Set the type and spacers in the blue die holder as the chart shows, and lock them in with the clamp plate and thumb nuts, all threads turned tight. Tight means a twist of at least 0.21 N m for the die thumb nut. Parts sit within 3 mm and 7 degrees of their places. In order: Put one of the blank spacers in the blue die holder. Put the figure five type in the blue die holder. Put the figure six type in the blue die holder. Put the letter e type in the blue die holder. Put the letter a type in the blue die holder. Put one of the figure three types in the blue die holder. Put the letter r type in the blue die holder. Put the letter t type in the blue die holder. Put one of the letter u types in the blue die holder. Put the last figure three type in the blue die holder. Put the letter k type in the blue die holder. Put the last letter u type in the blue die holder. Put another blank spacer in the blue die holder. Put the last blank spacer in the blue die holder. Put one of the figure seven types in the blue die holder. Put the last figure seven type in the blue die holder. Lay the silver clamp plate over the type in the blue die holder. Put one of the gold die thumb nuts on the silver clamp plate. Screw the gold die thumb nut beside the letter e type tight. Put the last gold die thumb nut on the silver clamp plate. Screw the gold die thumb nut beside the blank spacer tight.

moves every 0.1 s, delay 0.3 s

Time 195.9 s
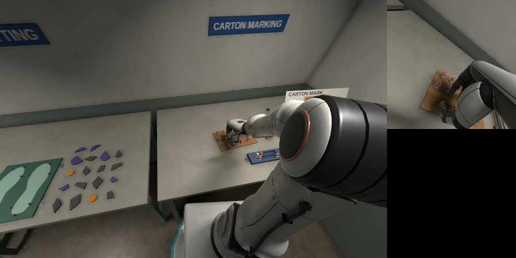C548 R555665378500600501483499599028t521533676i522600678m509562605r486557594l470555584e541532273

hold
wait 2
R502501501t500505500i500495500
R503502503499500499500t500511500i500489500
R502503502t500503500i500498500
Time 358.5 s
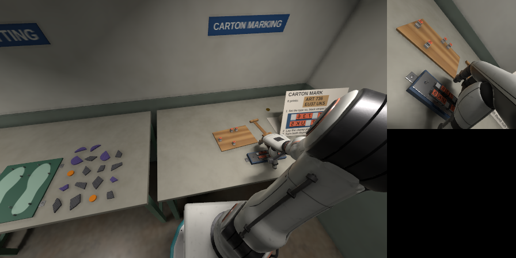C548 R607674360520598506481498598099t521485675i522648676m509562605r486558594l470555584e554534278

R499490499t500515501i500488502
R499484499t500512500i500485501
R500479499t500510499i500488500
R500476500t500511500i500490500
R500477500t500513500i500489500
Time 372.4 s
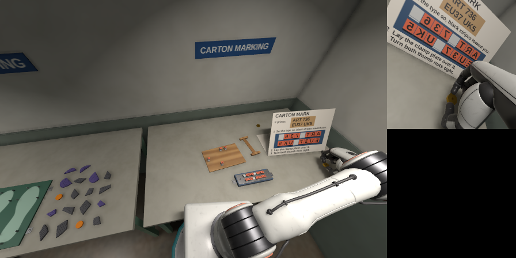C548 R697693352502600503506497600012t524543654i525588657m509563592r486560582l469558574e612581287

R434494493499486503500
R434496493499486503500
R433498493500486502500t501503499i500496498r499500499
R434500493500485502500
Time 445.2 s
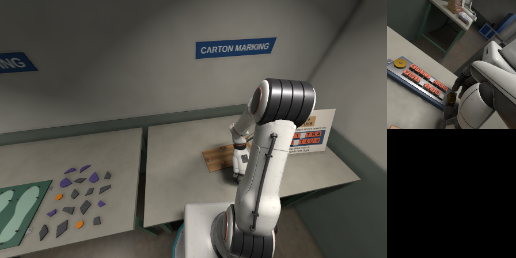C548 R569696337501600498520498402028t524532655i524600656m509562605r486557594l470555584e547547312

R501512499
R494505505
R489501503500500500500
R486500500i499499500
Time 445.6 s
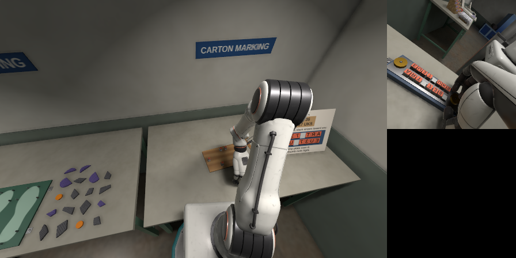C548 R571700335501600498520497402028t524532655i524600656m509562605r486557594l470555584e548549314

R484499502i499497499
R484499507i499495499
R489500512i500494498
R494500516i501493498
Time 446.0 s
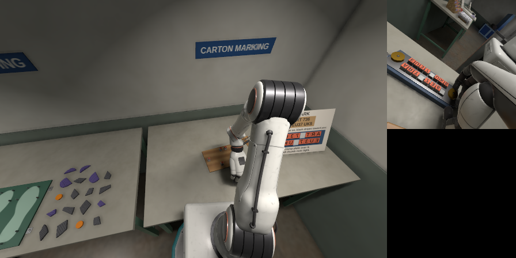C548 R566701336501600497520497402030t524532655i523604658m509562605r486557594l470555584e546550316

R501499519i501492498
R507498520
R509492515i500495499
R508487505i500498499
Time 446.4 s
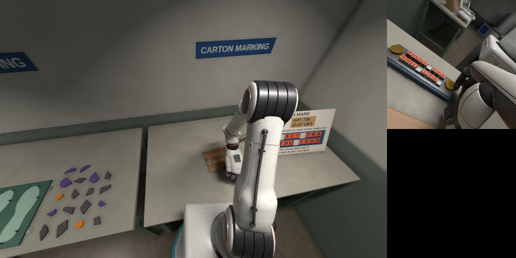C548 R562701341501600497519497402029t524532655i523603657m509562605r486557594l470555584e544551318

R513487484i500502501
R519494465i500504501
R517505469
R509513486
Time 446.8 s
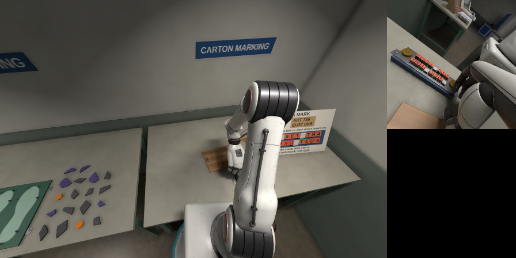C548 R565697345501600497519497402026t524532655i524596655m509562605r486557594l470555584e545551318

R501512499
R494506505
R489501504
R486500500i499499500
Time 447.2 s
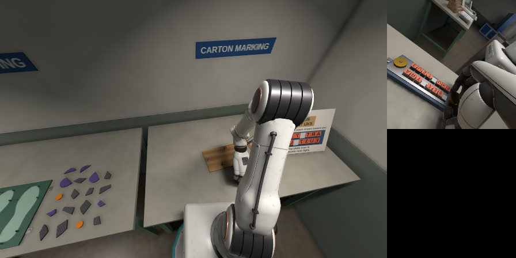C548 R571700335500600498520498402028t524532655i524600656m509562605r486557594l470555584e548549314

R484500502
R484499506i499495499
R489499512i500494499
R494500517i501493498
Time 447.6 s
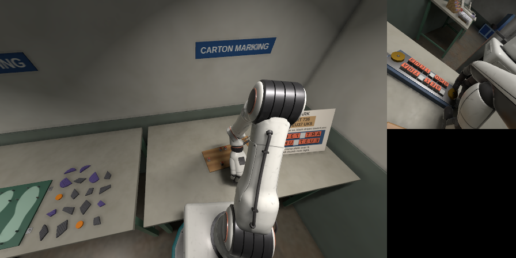C547 R566701336501600497520497402030t524532655i523604657m509562605r486557594l470555584e546550316

R501500520i501492498
R507498519
R509492514i501495499
R508487504i500499500
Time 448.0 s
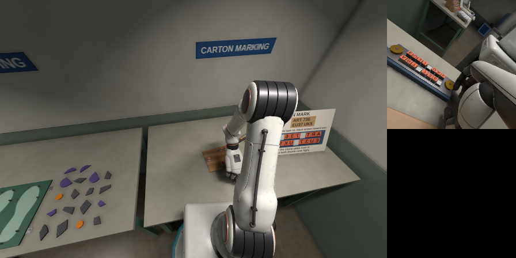C548 R562701341501600497519497402030t524532655i523603657m509562605r486557594l470555584e544551318

R513487484i500503501
R518494465
R516505470
R510513485
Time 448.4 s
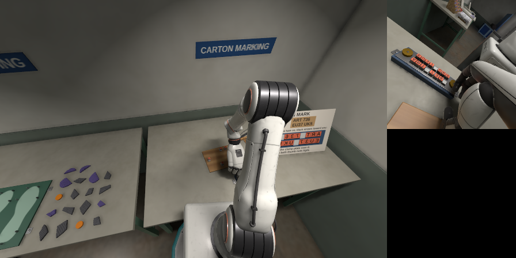C548 R565697345501600497519497402026t524532655i524596656m509562605r486557594l470555584e545551318

R501511499
R493506505
R489501503
R486500500
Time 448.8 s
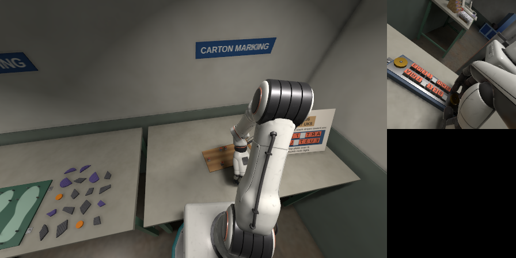C548 R571700335500600498520498402027t524532655i524600657m509562605r486557594l470555584e548549314

R484500502i499497499
R484500507
R489500512i500494498
R494500517i501493498
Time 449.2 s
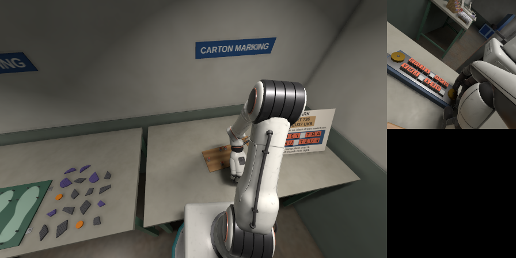C547 R566701336501600497520497402030t524532655i524604657m509562605r486557594l470555584e546550316

R501500520i501492498
R507498520i501492498
R509493514i500495499
R508487505i500499500
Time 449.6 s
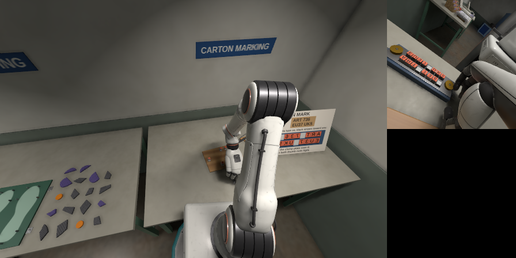C547 R562701341501600497519497402029t524532655i523603657m509562605r486557594l470555584e544551318

R513487484i500503501
R517492465
R513497472
hold
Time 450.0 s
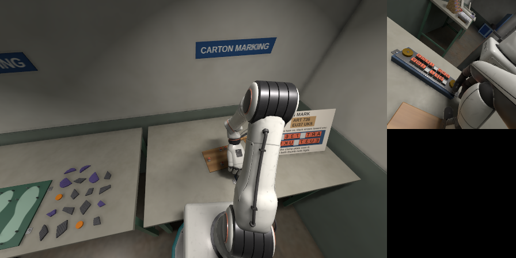C548 R565697345501600497519497402026t524532655i524596655m509562605r486557594l470555584e545551318

R500499499
hold
R501501499
R504508497
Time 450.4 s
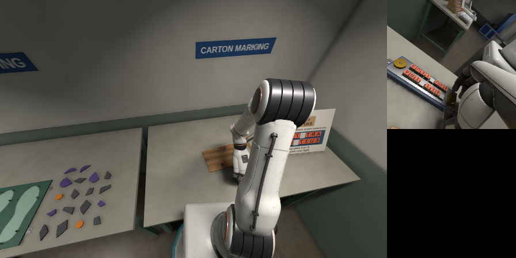C548 R569696337500600498520498402027t524532655i524600656m509562605r486557594l470555584e547547312

R505514495
R500512499
R494506504
R489501503
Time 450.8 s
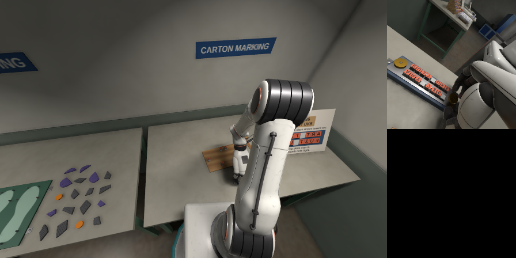C548 R571699336501600497520497402027t524532655i524600656m509562605r486557594l470555584e547548313

R486499500i499499500
R484499502
R485500507i500496499
R489500512i500494499
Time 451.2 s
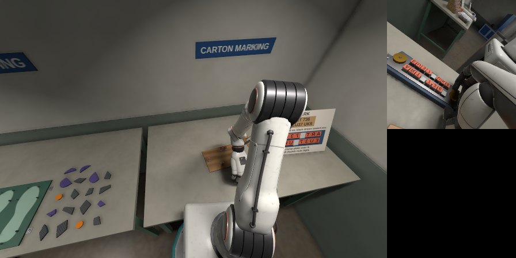C548 R568701336501600497520497402029t524532655i524603657m509562605r486557594l470555584e547550316

R494500517
R501500520i501493498
R507499520i501492498
R510493515i501493498
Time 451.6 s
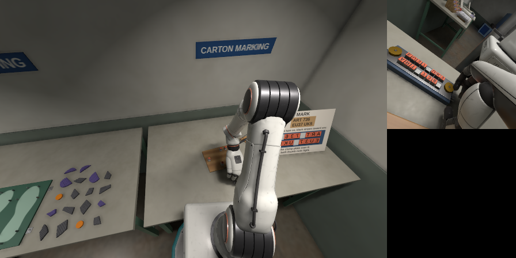C548 R562701339501600497519497402030t524532655i523604657m509562605r486557594l470555584e544550317

R509487505
R513487484i500502501
R518494465i500504501
R516505470
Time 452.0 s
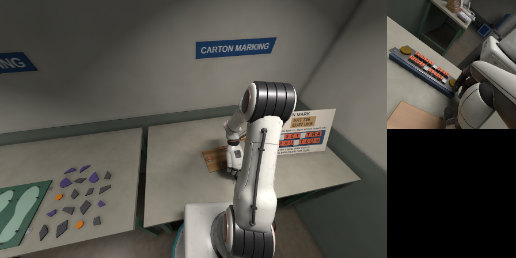C548 R564699346501600497519497402026t524532655i524596655m509562605r486557594l470555584e544552319

R510513486
R501511499
R493505505i499500500
R488501503
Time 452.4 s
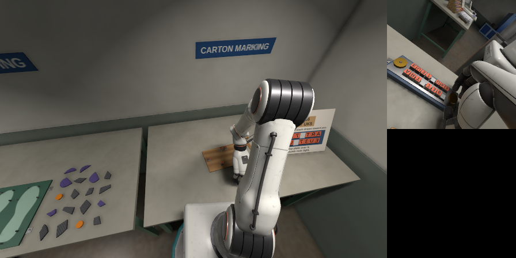C547 R570699336500600498520498402027t524532655i524600656m509562605r486557594l470555584e547548313

R486500500
R485500502
R485501507i500496500
R489501512i501495500
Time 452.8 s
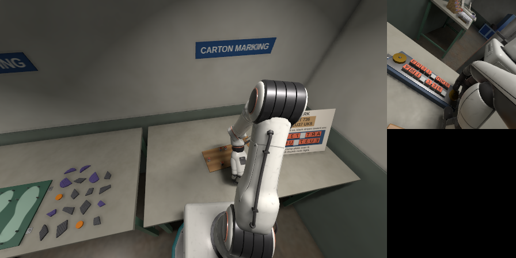C548 R568701336501600497520497402029t524532655i523603657m509562605r486557594l470555584e547550316

R494500517i501493499
R501500519i501493498
R507499520i501491498
R510493519i502489497
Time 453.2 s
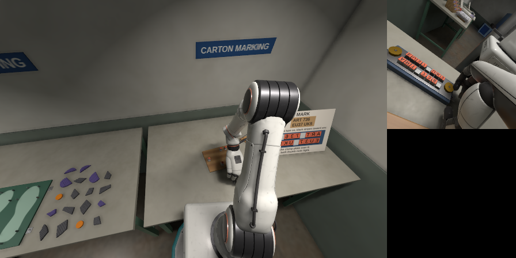C547 R562701339501600497519497402030t524532655i523605658m509562605r486557594l470555584e544550317

R509488506
R514487484i500502501
R518492465i499504501
R513496472i499504501
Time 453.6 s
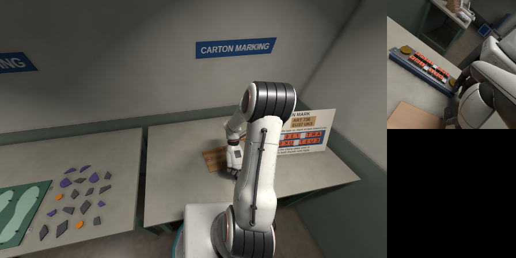C548 R564699346501600497519497402026t524532655i524596655m509562605r486557594l470555584e544552319

hold
Ri500501500
hold
R500500498499499500500t500504500i500497500
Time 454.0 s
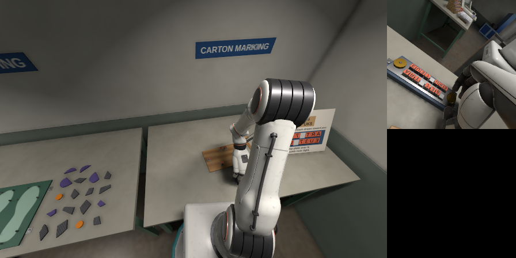C547 R569696337500600498520498402027t524532655i523600656m509562605r486557594l470555584e547547312

R498501491500491500500t500505499i500498499m500500499r500500499
R496503484500481500500t500505499i500497499m500500496r500500496l500501497
R496504487500475500500t500503500i500497501m499500500r499500500l500500501
R499504495500475500500t500501500i500499500m500500501r499500500l500500501
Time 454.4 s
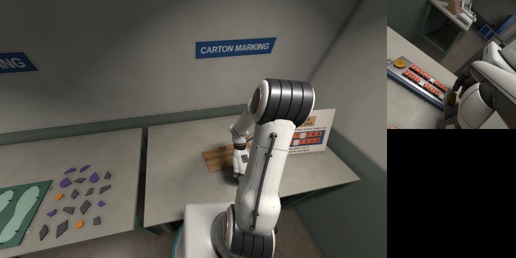C548 R569696336501600497522497402025t524534655i524599656m509562605r486557594l470555584e547547312

R500507499500479499500i500499500r500500502
R500508499500483499500i500499500
R500505499500490500500t500502499i500496499m500500497r500501497l501500498
R500501500500497500500t501500500i500499500m500500501r500501500l501500500
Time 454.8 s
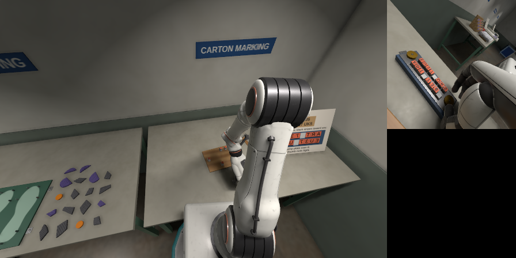C548 R569698332501600498555497416020t524538655i524596656m509562605r485557593l470555584e542544309

Rt500503499i500498499m500500499r500500499l500500499
Rt500500501i500501501m500500502r500500502l500500501
R500500499l500500501
R501502499
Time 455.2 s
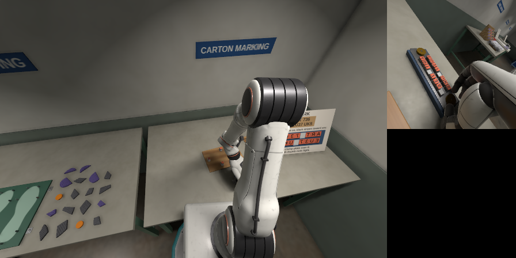C548 R568700332502600498565497424018t524539654i524594656m509562604r486557592l470556584e540545309

R501504499
R501504499501500500500
hold
hold
hold
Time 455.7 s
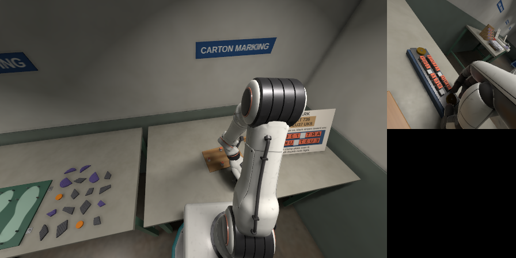C548 R569701332502600498565497424018t524539655i524595657m509562605r486557594l470556585e540545310

Rt500505500i500495500
hold
hold
Rt500497500i500495500
hold
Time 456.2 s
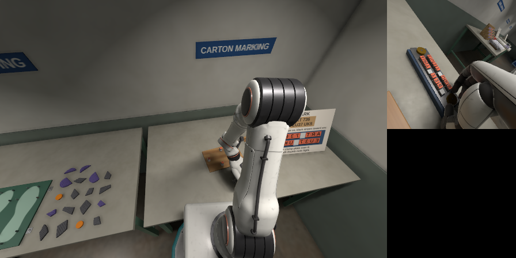C548 R569702332502600499564498424017t524539655i524594656m509562605r486557594l470556585e540545310

Ri500495500
Rt501504499i501497499m500500499r500500499l500500499
Rt502513496i502491495m500500496r500500496l501500496
Rt502520493i503484492m500500495
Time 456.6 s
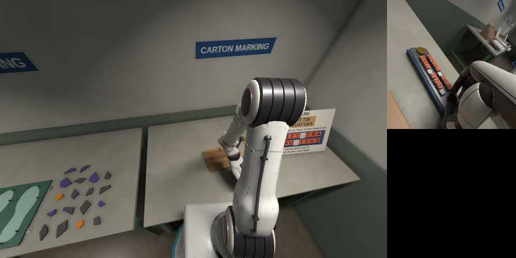C548 R569702332502600499564498424014t524540654i525588656m509562605r486557594l470556585e540545310

Rt502518493i503484492m500500495r500500496l501501496
Rt502519493i503482492m500500495r500500496l501501496
Rm500500496r500500496
R500500500500505501500m500500496r500501496l501501497
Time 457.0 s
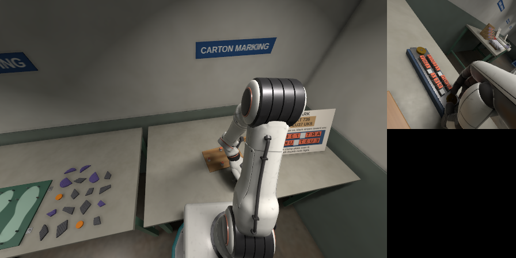C548 R569702332502600499564498424010t524543654i525587655m509562602r486557590l470556582e540545310

R500500500500512501500m500500496r500501496l500501497
R500500500500517500500
R499500500500518500500m500500496r499501496l500501497
R499500500500518500500
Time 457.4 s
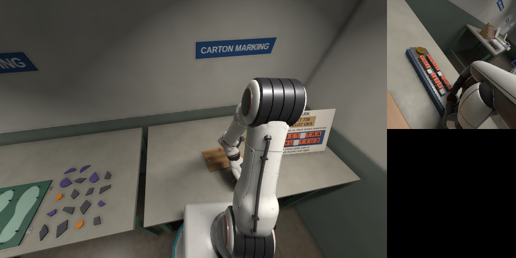C548 R569702332501600499562498422009t524544654i525587656m509562596r486557586l470557578e541545310

R500500500500518500500m500501497r499501497l500501498
R500500500500518501500
R500500500500518501500m500502498r500502498l500501499
R500500500500518500500
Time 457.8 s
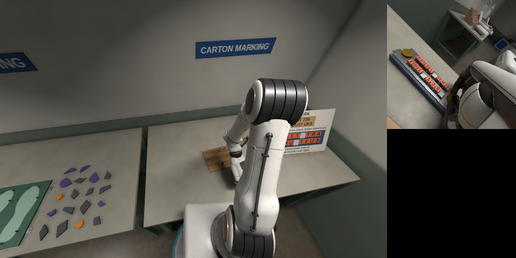C548 R568702332501600498540498408009t522544654i525586656m509562591r486558582l470558574e544547313

R499500500500518500500
R499500500500518500500
R500500500500518501500
R500500501500518501500
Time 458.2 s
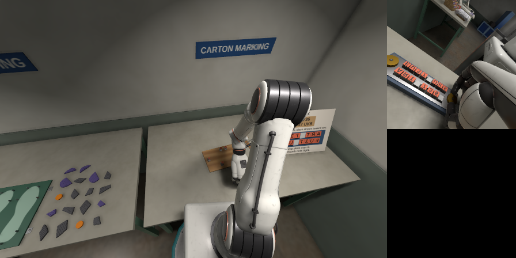C548 R568702332501600498510498401010t521544654i525586656m509564589r486560579l469560573e549549315

R500500501500518500500
R500500501501514500500t507518492r500501500
hold
hold
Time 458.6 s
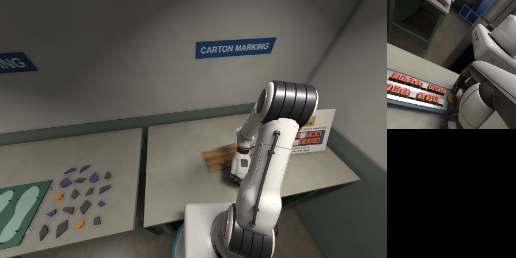C548 R568702332500600498486498401010t521544654i525586656m509564589r486560579l469560572e553550315

Rt508516493i503484493
Rt506511496i502489496
Rt502504499i500496499
Rt499500500i499500500
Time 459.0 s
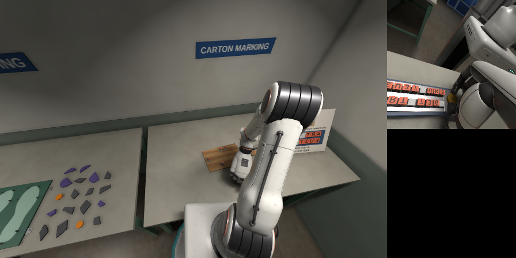C548 R568702332500600498475498403010t520544654i526587656m509564589r486561580l469560573e555551315

Rt500499500i500501500
Rt500498500i500501500
Rt501498500i500502500
Rt501495500i499505500m500499503r500499502l500499502
Rt502496500i498506500m500499508r500498506l500500504
R500500499t503498500i499506500m500499508r500498505l500498505
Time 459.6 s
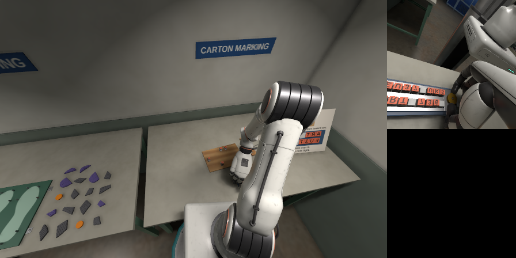C548 R568702333500600498474498403013t520542654i525589656m509564589r486561580l469560573e555551315

Rt503499501i499505501m500500509r500498509l501497508
R500500499500499500500t503500500m500500508
R500497499500492500500t502500501m500499507r500499506l501500504
R500495498500483500500t502500500i499501501l501500502
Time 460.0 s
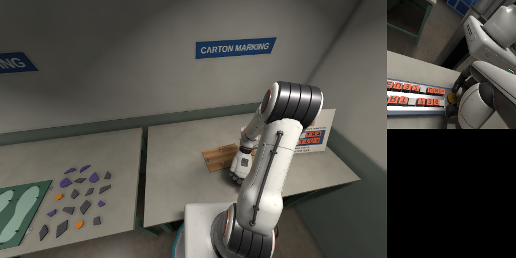C548 R568702333500600498474498403019t522539654i524595655m509563597r486559585l469558577e555551315

R500496498500468500500t501500500i500499500m500499502r500500503l501500502
R500498499500453499500t499500500i500498500
R500499498500447499500t499500500i500498500l500499501
R500499498500450499500i500498500
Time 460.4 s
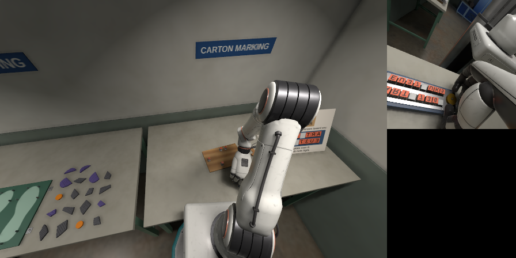C548 R568701332499600498493498400020t525538655i524597657m509562604r486557592l470556583e552550314

R500499499500470499500
R500499500500489499500
hold
hold
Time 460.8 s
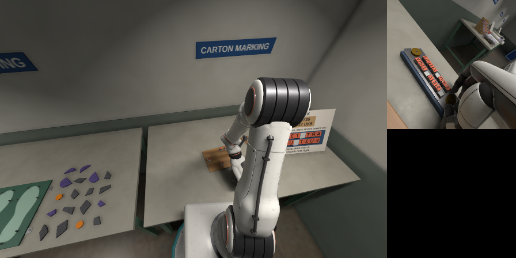C548 R569700332500600499561499421019t524538655i524595657m509561605r486557594l470555584e542545309

R500500499
R500502499499501499500
R500505500
R500504500
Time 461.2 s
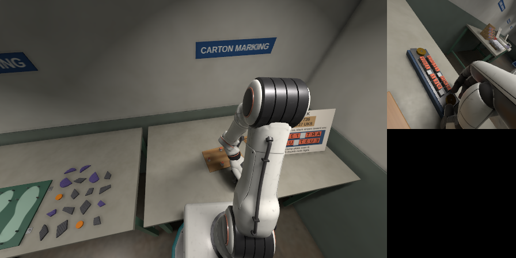C548 R569700332501600499565498424019t524538654i524595657m509561605r486557594l469555584e540544308

R500502499
R500501499t500502500i500497500
Rt500504500i500495500
hold
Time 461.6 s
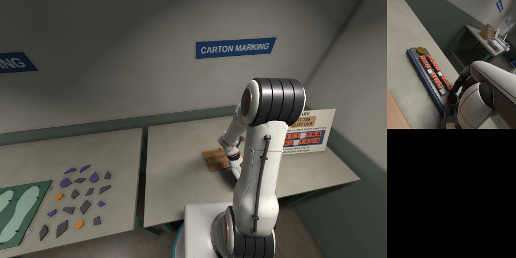C548 R569702332502600498564497423019t524538654i524595656m509561605r486557594l469555584e540545310

Rt500503500i500496500
Rt500502501i500496501
Rt500497501i500496501
Rt500501499i500498499
